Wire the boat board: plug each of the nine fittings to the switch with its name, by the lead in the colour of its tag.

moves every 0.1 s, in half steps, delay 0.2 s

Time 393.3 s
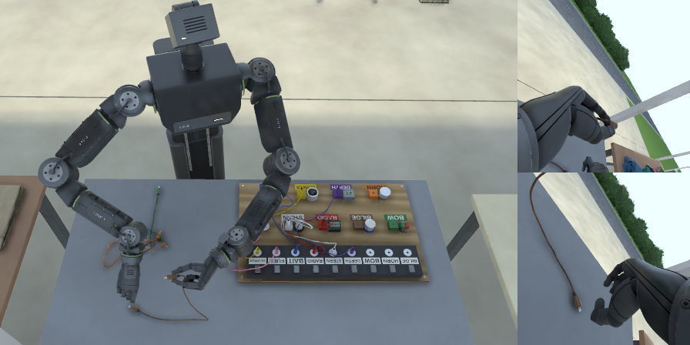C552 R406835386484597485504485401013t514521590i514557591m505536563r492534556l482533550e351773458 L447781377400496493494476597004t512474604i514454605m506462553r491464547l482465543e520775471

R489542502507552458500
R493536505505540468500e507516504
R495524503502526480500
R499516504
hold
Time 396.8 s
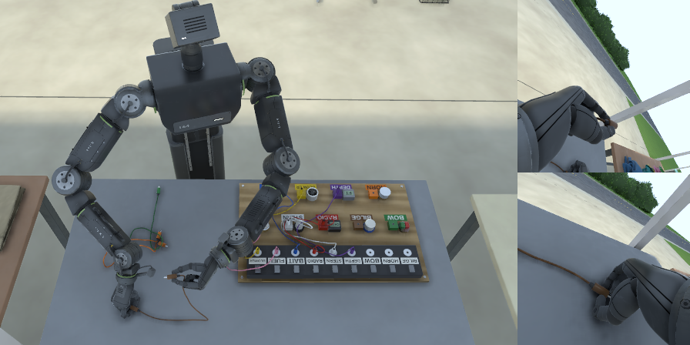C552 R402857383517598492458500409005t514526590i515550591m505536563r492534556l482533550e357784459 L447781377400496493494476597004t512474604i514454605m506462553r491464547l482465543e520775471

Rt500502499i500498499m500500499r500500499l500500499
Rt501504498i501496497m500500497r500500497l501500498
R501494504t501506498 L511494508
R503482505t501506498i501494497m500500497l501500498 L526490514
R511458506i501495499m500500497r500500498l501500498 L558484526
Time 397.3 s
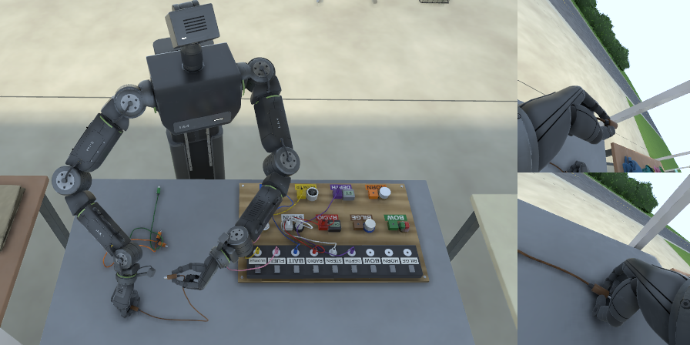C552 R402857383517598492458500409003t514526589i515548591m505536562r492534555l482533550e357784459 L447781377400496493494476597004t512474604i514454605m506462553r491464547l482465543e520775471

R524430511t500503500i500497500r500500498 L595476542
R546406524501498494500t500502500i500498500m500500497r500500498l500500498 L629472556e622488550
R572390538505494485500r500500498 L652470567
R596388551510490473500t501503499i501497498m500501498r500501498e486466489 L661470571505500497500
R614394561514486464500t501504498i501496497l500501499 L666470574516496491500
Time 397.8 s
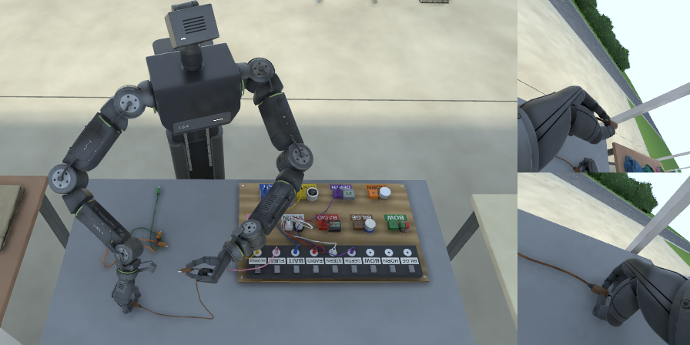C552 R405849384518598492458500409003t514527590i515548592m505537557r492533552l483533547e355781459 L459779381400496492493476597004t512474604i514454605m506462553r491464547l482465543e534774475

R627404568517484457500t501505498i501495497m500501498r500501498l500501499 L666470574528490485500
R634416571520484453500l500501498 L668470574535486481500
R642426573522482452500t501506497i501495497m500500498r500501498 L670472577539482478500e605372596
R646434576525482450500 L670472577542478474500
R648440576527482450500t500507497i501494497l500501499e544522476 L670474575543474472500
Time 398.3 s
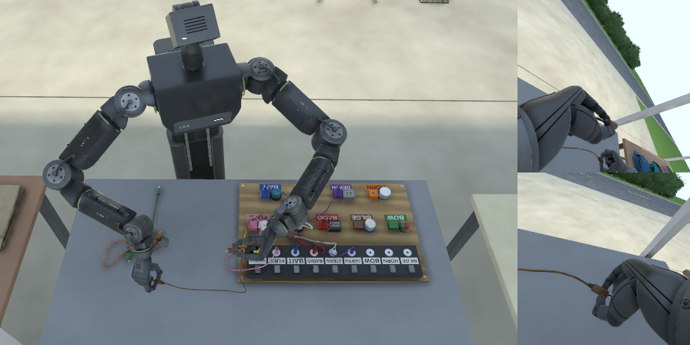C552 R427829396540592502467517407003t515527590i515548591m505538554r492534549l482534545e353776457 L490773395401503488487466593004t512474604i514454605m506462553r491464547l482465543e561761492

R649446576529480451500r499501499e552528476 L670476575543472468500
R649450576529480451500e560532476 L670478575542470466500
R651456579529480449500e568540478 L668480574541468462500
R653460579531478449500 L668480574539468459500
R655462580531476449500 L666482574538468455500
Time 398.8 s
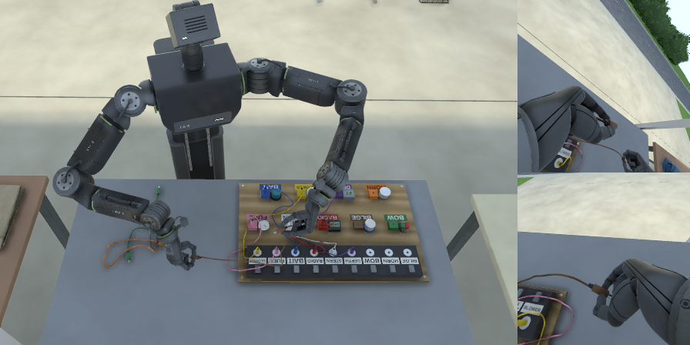C552 R457817411565572524487541410003t514527590i515548591m505538553r491536547l482535543e361781453 L523769409407526475465446576004t512474604i514454605m506462553r491464547l482465543e574738511

R655464578531476449500 L666486574537468451500
R655466578533474450500 L665490571536470446500
R655468578533472450500 L665492571535472440500e501472533
R657470580533470450500 L663498571534474436500e501476527
R653472577531470449500 L661504571535478430500e499478516
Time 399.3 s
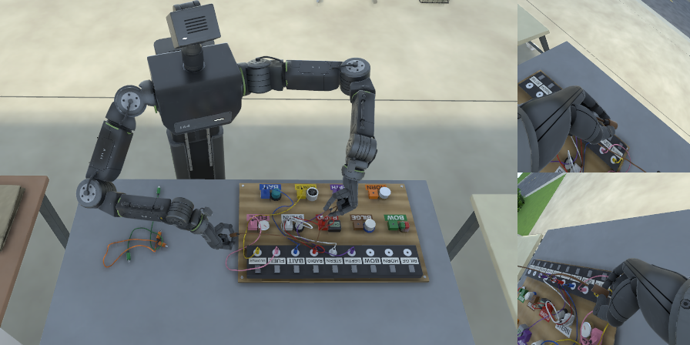C552 R487809427578541547517558421003t514527590i515548591m505538553r491536547l482535543e378790451 L556768423426559468434445552004t512474604i514454605m506462553r491464547l482465543e577731526

R646474574531468451500 L659514570538482426500e498486508
R626476563528472455500 L650528566541488423500e496488497
R598480549522476464500 L633544559543494423500e497492487
R567484532516484473500 L604552548539498433500
R539488520 L570556535529500449500
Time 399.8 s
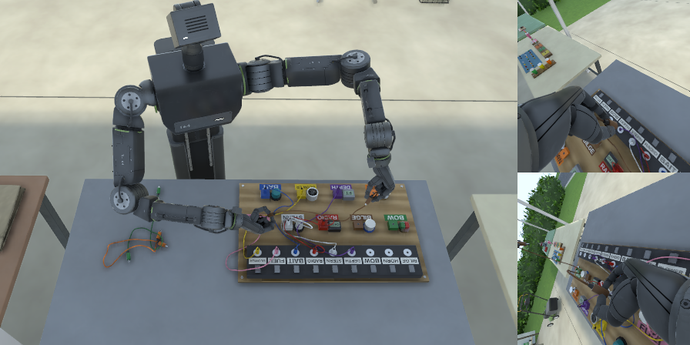C552 R516802443572504569552562442003t514527590i515548591m505538553r491536547l482535543e402798453 L589771437464591478409471530004t512474604i514454605m506462553r491464547l482465543e577728530

Rt501506498i501495498 L540548523519500467500
Rt501503499i500496499 L518534512
Ri500497499m500500501r500500501l500500501 L507520506
Rm500500502
Rr500499502l501499502
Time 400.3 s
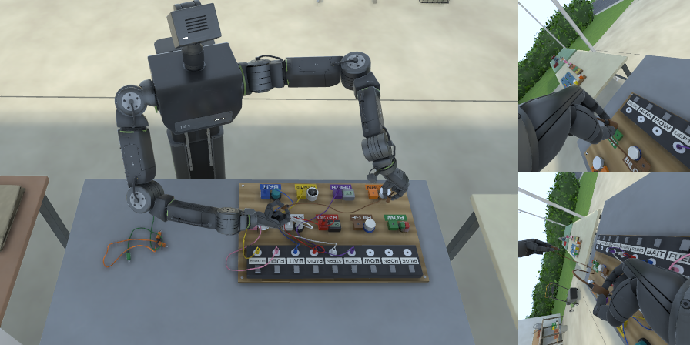C552 R525800447567490574563560450003t514527590i515548592m505538553r491536547l482535543e411800456 L605782444494600496404495527004t512474604i514454605m506462553r491464547l482465543e577728529

Rm500500502
hold
R498498502
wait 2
L496498501
R494498501 L494498501
L492498500
hold
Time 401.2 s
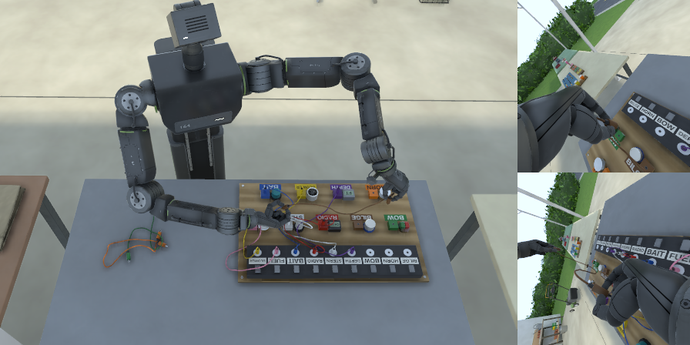C552 R525800447567490574563560450003t515527590i515548592m505537556r491535550l482534545e411800456 L605783444496600497404497526004t512474604i514454605m506462553r491464547l482465543e577729528

hold
hold
hold
B500502499
B498508495
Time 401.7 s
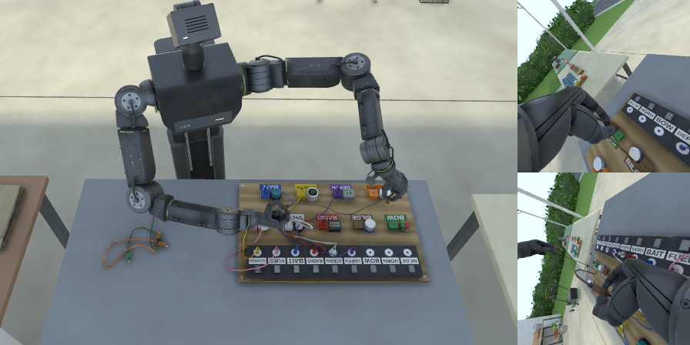C552 R525800447567490574563560450003t515527590i515548592m505537556r491535550l482534545e411800456 L604783444496600497404497526004t512474604i514454605m506462553r491464547l482465543e577729528

B496517489
B494528483
B492538478
B490546473
B489551470
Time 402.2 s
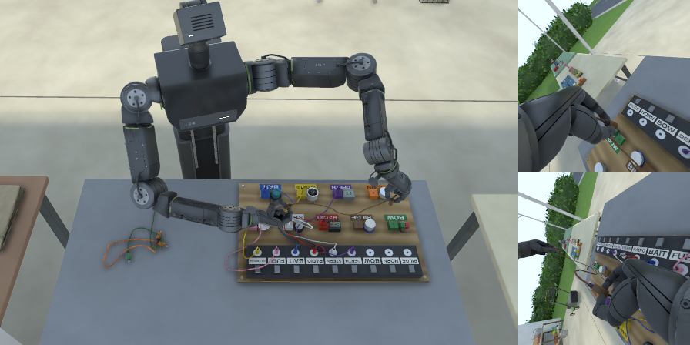C552 R528800448570490571561559448003t515527590i515548592m505537556r491535550l482534545e414800461 L608783442496600497405497530004t512474604i514454605m506462553r491464547l482465543e583729528

B488555467
B488557466
B488557466
B489555467
B490551469
